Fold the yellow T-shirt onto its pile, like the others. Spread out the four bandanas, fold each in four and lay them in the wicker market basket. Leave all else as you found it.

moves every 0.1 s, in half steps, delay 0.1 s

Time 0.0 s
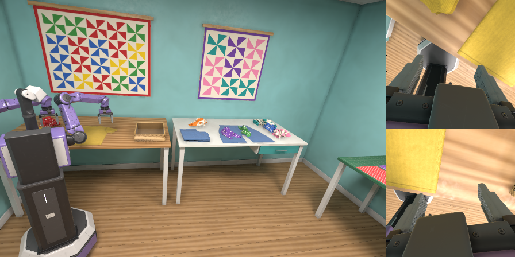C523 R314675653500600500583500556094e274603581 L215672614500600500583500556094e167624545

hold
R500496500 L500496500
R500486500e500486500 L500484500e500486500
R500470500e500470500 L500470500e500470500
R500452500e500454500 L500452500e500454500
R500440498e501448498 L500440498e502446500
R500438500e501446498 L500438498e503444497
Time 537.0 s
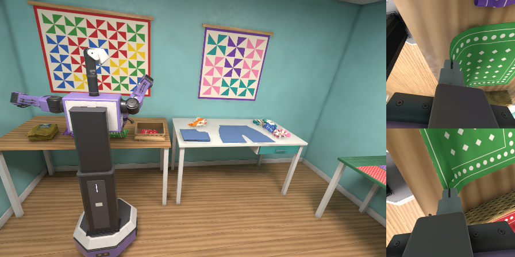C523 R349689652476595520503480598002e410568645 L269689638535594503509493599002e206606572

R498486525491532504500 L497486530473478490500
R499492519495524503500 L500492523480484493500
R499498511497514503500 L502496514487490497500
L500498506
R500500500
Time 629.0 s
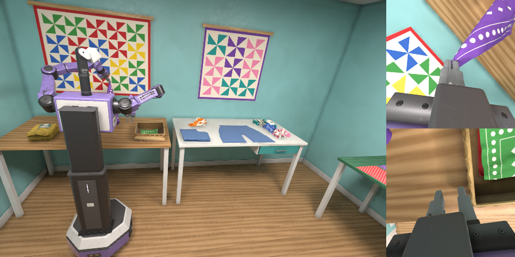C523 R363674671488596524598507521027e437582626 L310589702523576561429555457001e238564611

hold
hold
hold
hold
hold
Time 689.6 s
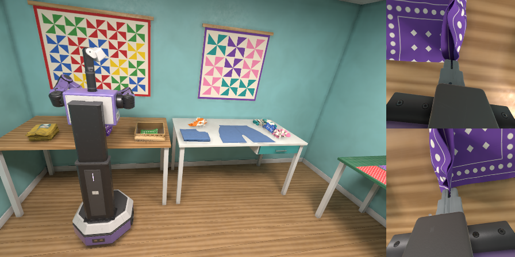C523 R294689708508598480403504476003e358606679 L302688672500594534599496511001e235586655

B500500503
R506500500 L504500501 B500500505
R504500499 L504500501 B500500507
R508500500500502500500 L506500500500502500500 B501500509
R511500501 L508500500 B501500511
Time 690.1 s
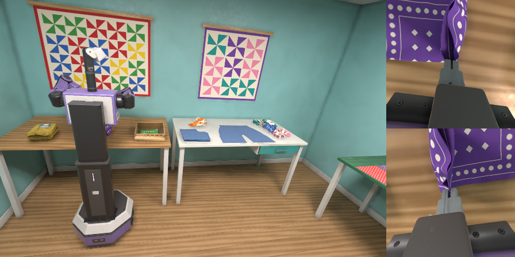C523 R293689707508598480403503476003e358606680 L301688672499594534599496512001e235586654

R515500502500504500500 L510500499500504500500 B501500513
R519500501500504500500 L515500500500504500500 B501500514
R523498502500506500500 L516500500500506500500 B501500516
R528500503500506500500 L519500501500506500500 B501500517
R530500503500506500500 L521500501500506500500 B502500519
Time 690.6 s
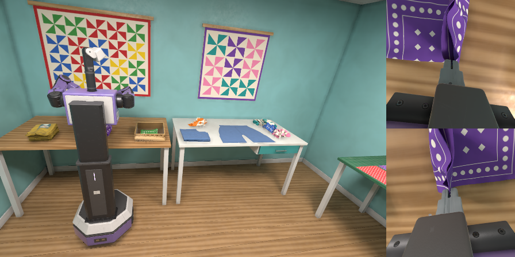C523 R291689707509598481403503474003e357605683 L300688672499594534599497514001e233586652

R534500504500508500500 L523500502500506500500 B502500520
R536500505500508498500 L526500504500508500500 B502500522
R539500507500508498500 L528500503500508500500 B501500523
R541498506500510500500 L532498502500510500500 B502500524
R545498505500510500500 L532498502500510500500e517510510 B502500524
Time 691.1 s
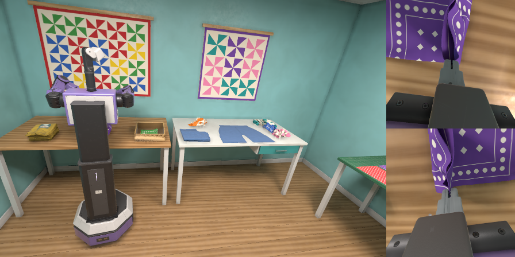C523 R289689707510598481404504472003e356603689 L298688671498594534599497515001e232587647

R547500507500510500500 L534500504500510500500 B502500524
R550502508500510500500 L534502504500510500500 B502500525
R550500508500512500500 L536500505502510500500 B502500525
R549498506500512500500 L536498505501512498500 B502500526
R549498506498512499500 L536500503500512498500 B502500526
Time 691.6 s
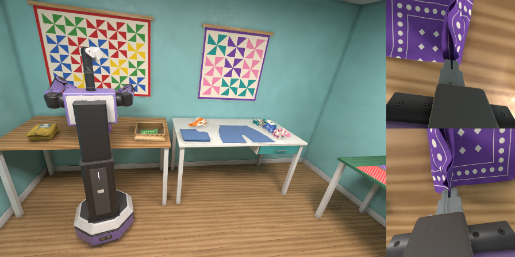C523 R288689706509598481404503472003e357601695 L298688671497594535599497516001e231588643

R549500506498510499500 L536500503500512500500 B502500526
R550500508500510498500 L536500505500510500500 B502500525
R552500510500512500500 L536500505500512500500 B502500524
R552500510500512500500 L536500505500512500500 B502500523
R550500510500512500500 L536500505500512500500 B501500522
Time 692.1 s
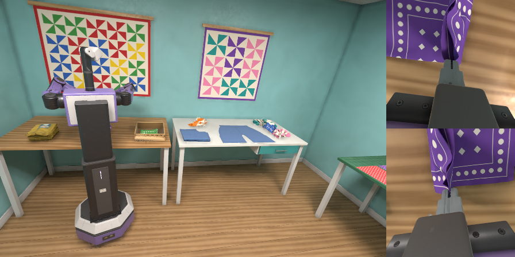C523 R288689706510598481404504472003e357599701 L297688671498594534599497516001e231589638

R548500509500510500500 L534498506500510500500 B501500522
R545500507500510500500 L532498504500510500500 B501500521
R543500508500510500500 L532498504500510500500 B502500520
R541500508500510500500 L530500505500508500500 B502500518
R539500509500510500500 L528500505500508500500 B502500517
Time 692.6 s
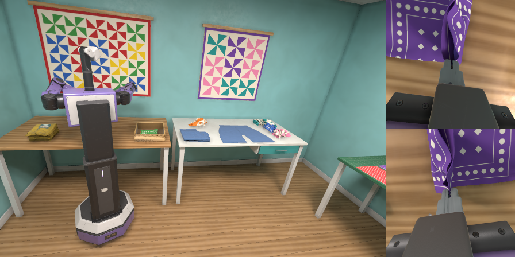C523 R289689706509598481404503472003e358598706 L298688671498594534599497515001e232590634

R539500507500508498500 L528500503500508500500 B501500515
R534498506500508498500 L526500504500508500500 B501500513
R532498504500508500500 L523500502500508500500 B501500511
R528500503500506500500 L519500503 B501500509
R524500504500506500500 L517500502500506498500 B500500508
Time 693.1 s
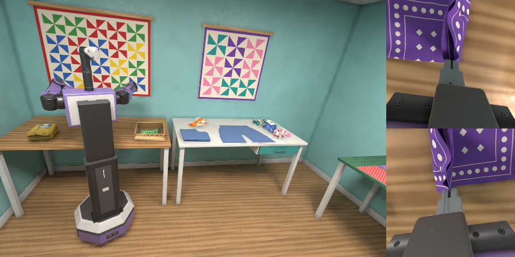C523 R290689707509598480404503474003e359597709 L299688672498594534599497514001e233591632

R520500505 L515500502 B500500506
R517500504500504500500 L513500501502504500500
R515500502 L511498501 B500500501
R511500501500504500500 L507500502500502500500
R508500500 L505500503
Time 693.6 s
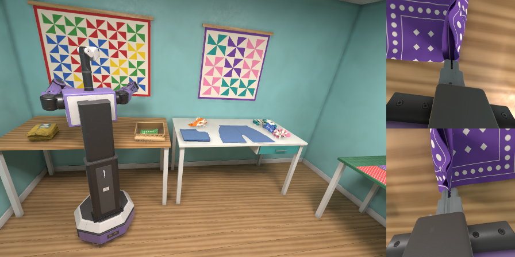C523 R293689707509598480403503475003e362597710 L301688672499594535599497513001e234591631

R504500501 L504500501500502500500
R502500501
hold
hold
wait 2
R489498499500506498500 L489500497501494498500
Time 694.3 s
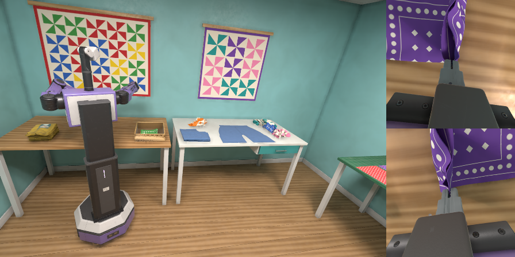C523 R294689708508598480403503476003e363597710 L302688672499594535599497512001e235591631

R476496496501514496500 L476500494500488494500
R459496492502526491500 L456500489501480489500
R444496490503534489500 L441502486502474485500
R437500487503538489500 L432506482502472483500
R435506488503536489500 L432510482499474482500
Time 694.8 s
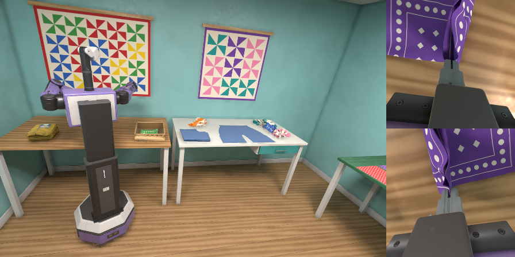C523 R286688707510597480401509492003e354597709 L294688670501593536597490524001e225592627

R437514487503534489500 L436516483497476480500
R441522486505532488500 L438522485497476480500
R441528488505530488500 L439528487497476480500
R443532488505528488500 L441530486497478480500
R445536487505524488500 L443536486497478480500
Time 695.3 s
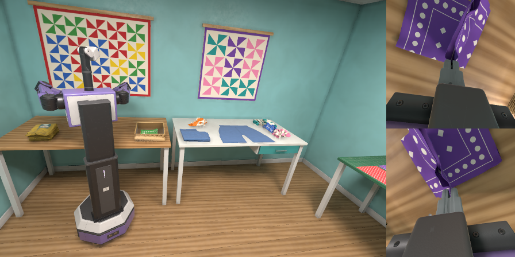C523 R274692704514597480403517515003e341601707 L281692667508593535589478540001e212596618

R447538487506522490500 L445538487499480482500e449544445
R450542488506522490500 L449544486499480482500
R452544490506522490500 L450544488499480482500
R452546490503522489500 L450546490499478482500
R454546489503520489500 L452546490499478482500
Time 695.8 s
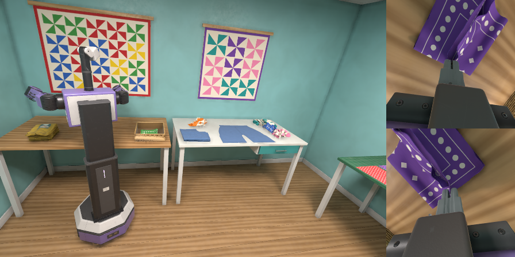C523 R262700701519596480409524533003e326609701 L269700665516592536578466553001e201605606

R460544488502518491500 L458544490500480484500
R466538490502516493500 L465538492501484487500
R476530494503512495500 L474530496502488491500
R483522498501510498500 L483522496500490494500
R491514498 L491512498
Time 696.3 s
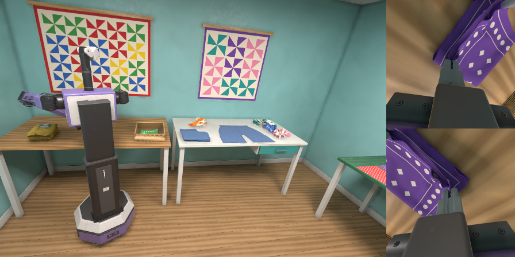C523 R254709699523595479416530545003e314619691 L260710663521590539565458563001e196613597

hold
hold
R500500500502500500500
hold
hold
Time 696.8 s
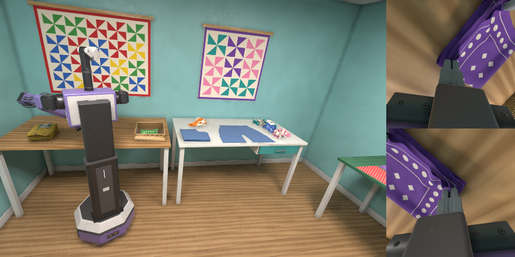C523 R253711699523595478417530547003e312621689 L259711663521589539563457565001e195614595

hold
R498500500 L500502500500498498500
R496502501500500498500 L498504499
R494506501500502498500 L496508499500496498500
R492510500500504498500 L495510497501496498500
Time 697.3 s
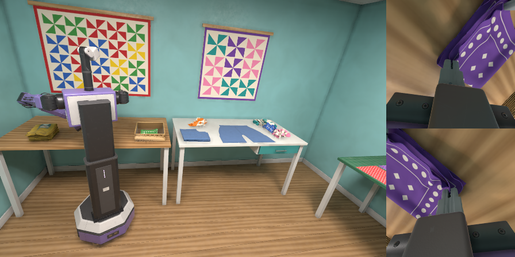C523 R252711699523595479418531548003e311621689 L259711663522589539562456565001e195614595

R490510501500504498500 L495512497501496496500
R490510501501504496500 L495512497
R492508500 L495510497499498496500
R494506500 L497508497500498498500
R496504501 L498504499
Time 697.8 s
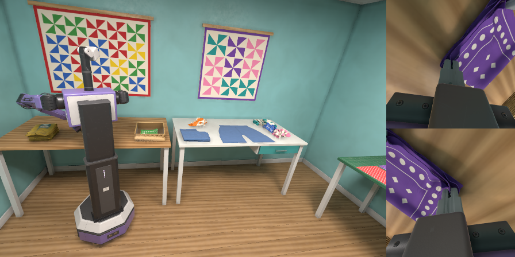C523 R250714699525594478420533550003e307626682 L258714662523589540559455567001e195616594

L500502500
hold
hold
hold
R500498500500500500515 L500498500500500500516
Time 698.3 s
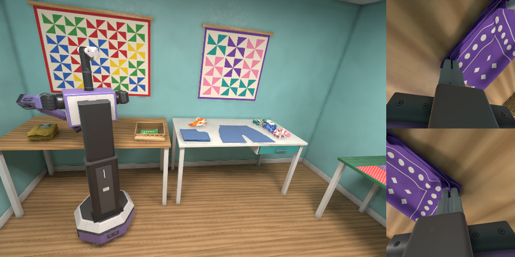C523 R250714699525594478420533550003e306627681 L257714662523589540559455567001e195617594

R500496500 L500496500
R500494500 L500494500
R500494500 L500494500
hold
hold
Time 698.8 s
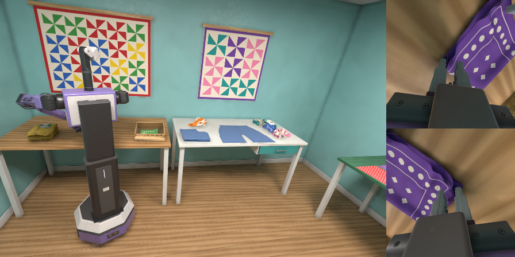C523 R250713699525594478420533550018e307626682 L257713662523589540559455567017e195616593

hold
R497500503503502503500 L497498497
R493498504506502507500 L494498491
R485496508509502512500 L490496486e493502481
R482492509512502515500 L487494483
R482486511516502521500 L485488481496498501500
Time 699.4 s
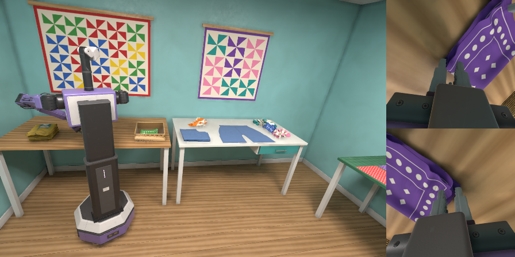C523 R249713700522596481419529551018e308624684 L256713661523589540559455567017e194616592

R484480510516502523500 L483482484492498502500
R489472505514502521500 L484474486483496506500
R492466502511504518500 L485468489476494512500
R498464499508504515500 L487464491474492513500
R500466498507502511500 L494466491476492512500
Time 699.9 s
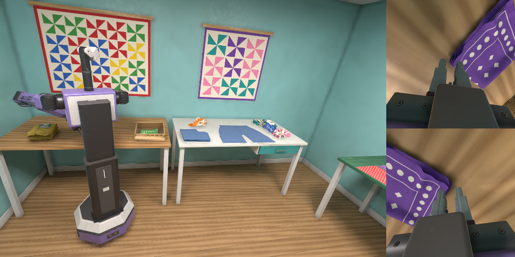C523 R245708701507599491417510555018e316616694 L253709657519592533559462571017e193610591

R500472498 L496472493482494509500
R500478498503502503500 L499478494487496505500
hold
hold
hold
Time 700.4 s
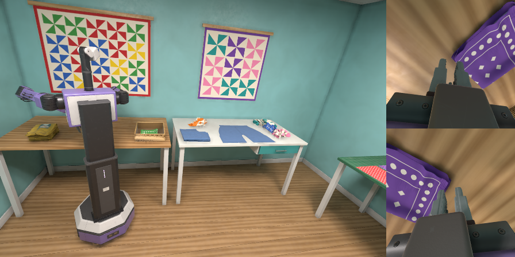C523 R245702701501600495418504557018e320611698 L252703656512597522557475578017e195602596

hold
R512496497500498502500
R527494493500498502504 L500500500499500502504
R547488488 L500498502
R563488482502500501503 L503498503499498502503
R582488475503498503500 L503498505497498503500
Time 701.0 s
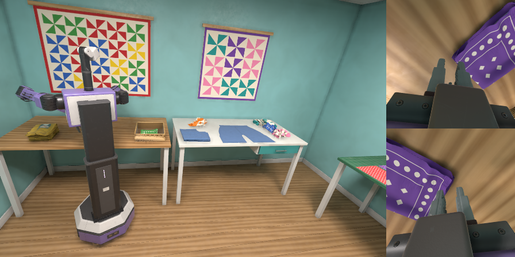C523 R249701700500600495417503556022e324608700 L252703656511597521558476578021e196602597

R596490465503498505504 L505500505497496503504
R604492455503498505500 L505500505495496503500
R605494449503498505503 L508500506495496503504
R601500441503498505500 L510502508495496503500
R595506437505498505503e561476511 L510504508495496503504
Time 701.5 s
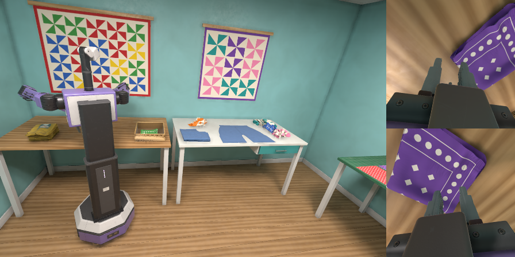C523 R271699691496600499416497555032e345600708 L253703657508598518556481581032e198601601

R589514430506498507500 L513508509493496504500
R583522427506498507500 L513510509492496502500
R571526430505498505500 L513510509492496502500
R557526438505498503503 L513510509494498501503
R541522450 L510508508496498501500
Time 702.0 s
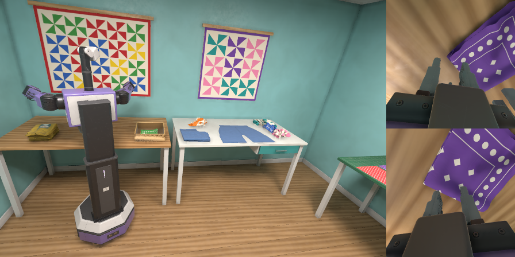C523 R288702677491600503416491553035e353598709 L255705659506599513554486583036e201602606

R528518464502498501500 L506508507
R515510480 L503504503498498500500
hold
hold
hold
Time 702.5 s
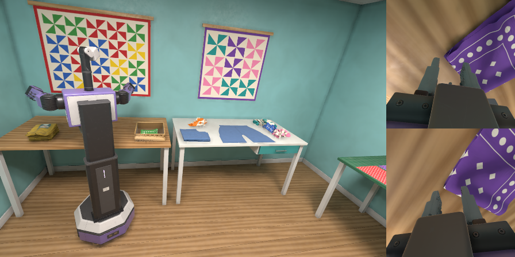C523 R295706670489599505416488552038e352601710 L257706660505599511553488584039e203603608

R500506500 L500504502
R498510500 L500510502
R498518500 L499518502
R498522500 L499522504
R498530499502502500500 L499530504500500498500
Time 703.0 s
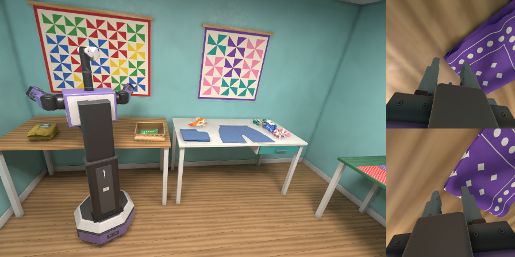C523 R294708670490599505416489552038e352602710 L257708661505599511553488584039e203604609

R498534499 L499534504
R498534500 L499534504
R498528500 L499528504
R499522502 L500522502
R498516500 L502516501
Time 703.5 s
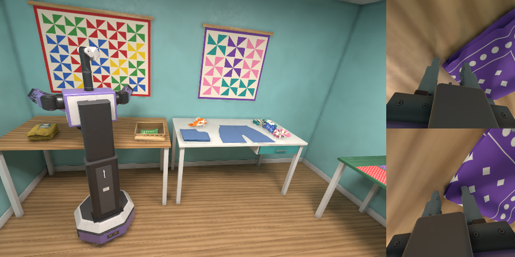C523 R294715670490599506416489553038e349607709 L257715662506599511553488584039e204609611

L502510500
R500504500
hold
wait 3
R500502500 L500502500
R500504500 L500504502
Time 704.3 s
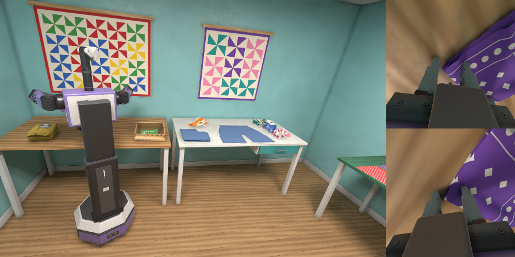C523 R294717670490599506416488553038e349608709 L257716662506599511553488584039e205610611

R498506500 L500506502
R498508500 L500506502
R498508500 L500508500
R498508500500500500500
R498506500 L500506500
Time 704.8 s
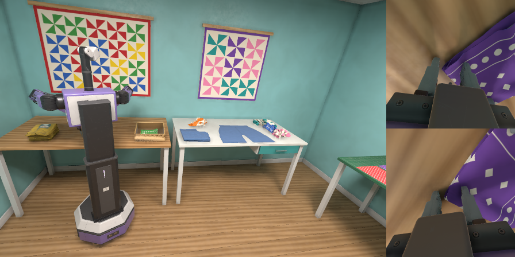C523 R294717670490599506416489553038e348609709 L257717662506599511553488584039e205611611

R498506500500500500496 L500506500501500498496
R498506500500500502500 L500506502
R495504503501500504496 L501504504501500498492
R493506504 L504504507
R493504506501500504495 L504504509500500500494
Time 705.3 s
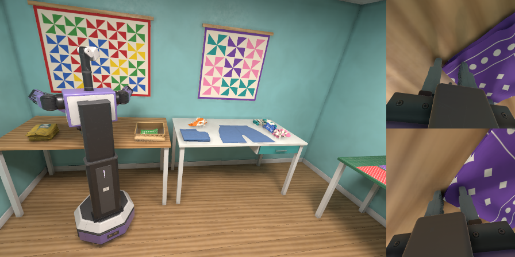C523 R294717670490599506416489553030e348609709 L257717662506599511553488584032e205611611

R491504506 L504504509497500503500
R491504506500500502494 L502502508491500506497
R489504507 L502502508487500507500
R493504506500500500497 L501504506486500510495
R493504506 L503504505485500508500
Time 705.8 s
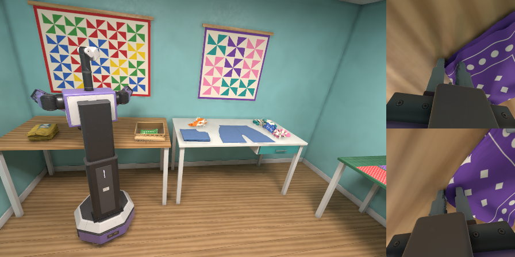C523 R292717671489599507416487553020e348609709 L258717663504600507553492584023e208611614

R495504505500500500497 L501506504487500507496
R493504506 L501506506
R495504505498500500496 L501506504497500503496
R495506505498500499500 L501508506498500500500
R497506505497500497494 L501506504498500500495
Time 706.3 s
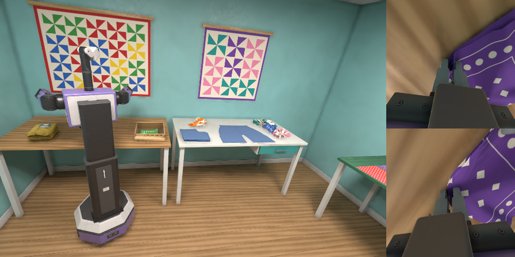C523 R291717671489599507416487553011e347609709 L259717665499600500553501585011e212610618

R493506506500500498495 L504506507498500500495
R493506506 L504506507
hold
R497504505
R499504504500500498490
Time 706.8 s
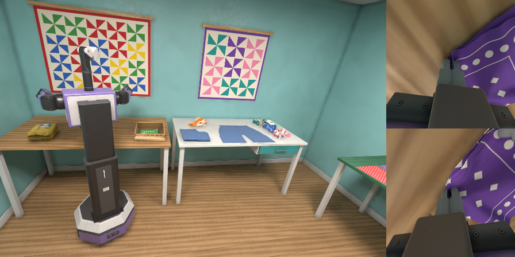C523 R290717672490599506416488553005e347609709 L259717666498600499553502585004e213611620

R499506504
hold
hold
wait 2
R499498504498504500500 L499500504501498496500
R498486509497508503500 L498490507504494491500
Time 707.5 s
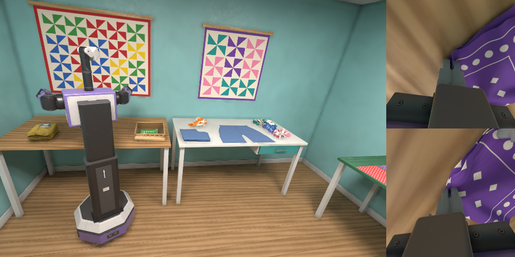C523 R290717672490599506416489553004e347609709 L259717666498600499553502585004e213611619

R497472513495512505500 L497474511506490484500
R498456517493514506500 L496458516506488482500
R497442519491516506500 L495442520504482483500
R496432524489518507500 L494434526498478484500
R495428528487518507500 L491430531497474486500
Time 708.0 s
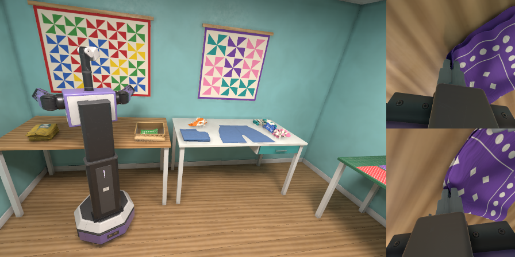C523 R290710675487599503421488560003e353606710 L259711668508600503547494588004e208609615

R495428530487518505500 L491428537495474487500
R494428533487518505500 L491428537495474487500
R493428531487518505500 L492426535495474487500
R493426531487518507500 L493426531495472487500
R493424529489516507500 L496424526495472487500
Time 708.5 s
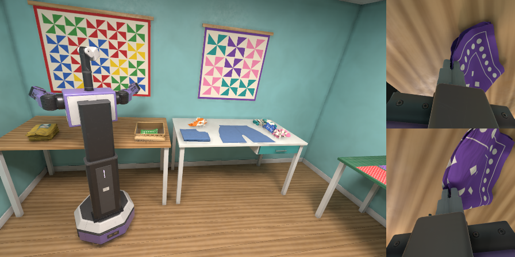C523 R288694682482598495431490571003e367599710 L257695676518598502528493596004e205604612

R494422526489514505500 L499422519495474489500
R496422524491510504500 L499422511496478491500
R495422522493506504500 L501422504496480493500
R497422519 L500422502499484494500
R496422517497500503500 L502420500499484496500
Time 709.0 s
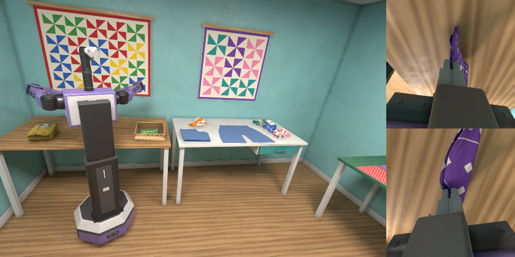C523 R287675688476597490438493578003e378593707 L256676680526596503507495600004e203597608

R498420517497498503500 L502420500499486496500
R498420515 L502420501499484496500
R498422515499496502500 L502422501499486496500
R497430513 L502430500500486498500
R498440509499498502500 L502438500500488498500
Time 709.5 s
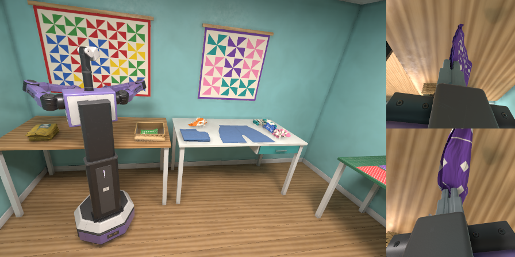C523 R287658691474596488437493578003e383588705 L257658680529596506496495600004e202589604

R500452506 L502454500500492498500
R499466504498500500500 L500464500500494498500
R499480502 L500480500
hold
hold
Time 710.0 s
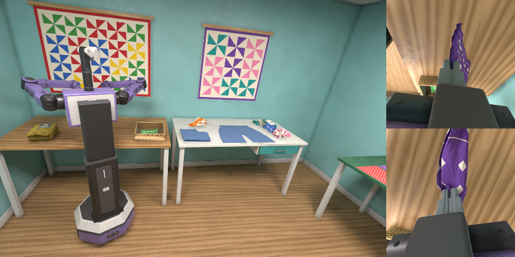C523 R286649693474595486437493577003e384586704 L257649680529595507490495599004e202586603

hold
hold
hold
B500500498
B499500491
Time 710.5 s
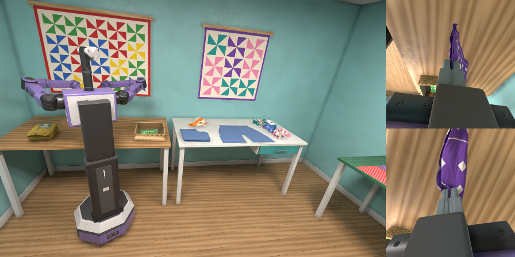C523 R286649693474595486437493577003e384586704 L257649680529595507490496599004e202586603

B497500479
R504500501 B496500466
L506498500 B494500454
B493500444
B492500436
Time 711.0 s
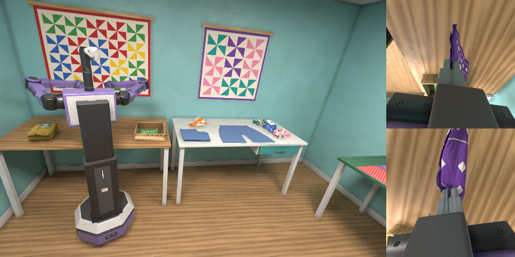C523 R299649694472596489445494583003e400586693 L268649685530595504501496600004e206586616

B491501429
B490501424
B490501420
R503498497 B490501419
L502500500 B490501418
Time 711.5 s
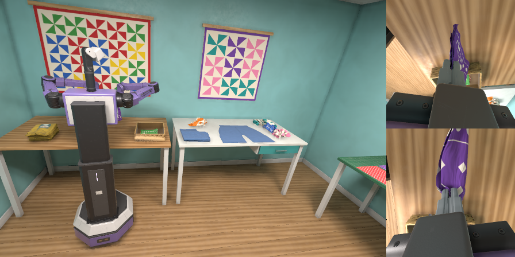C523 R330649692471596497469494595003e428586663 L299649691530595496527496596004e221586642

B490501420
B490501423
B491501429
R498500500 B492501437
B493500446
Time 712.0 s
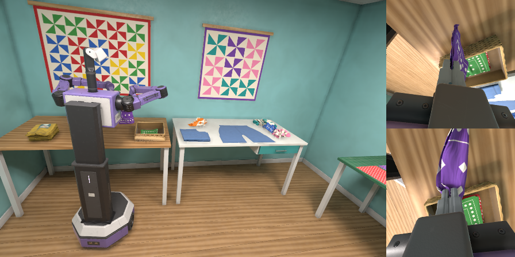C523 R361649681471595505496493600003e447586628 L331649689527595488552496585004e241586662

L496500501 B494500456
R496500501 B496500466
B497500478
L496500501 B499500489
R496500501 B505500489
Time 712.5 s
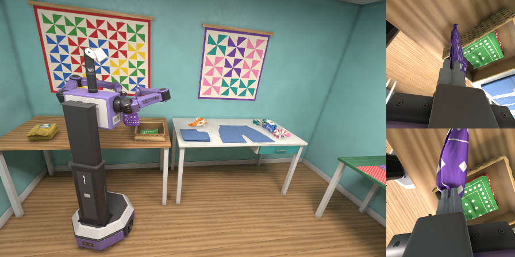C523 R374649673472595509509493599003e451586613 L344649685526595485562496578004e250586668

B515500475
R501502504 B524499455
B531499442
B533498439
R506500500 L506500500 B530499445
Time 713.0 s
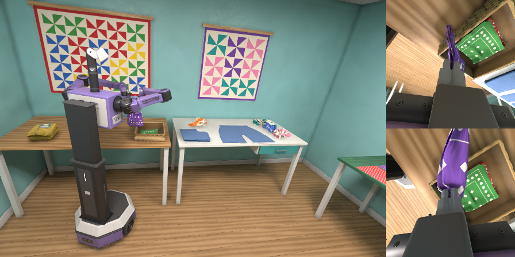C523 R385649676473596512520493598003e456586607 L357649690524595482571495571004e263586684

B522499457
B512500478
hold
R491496496 L491496496
hold
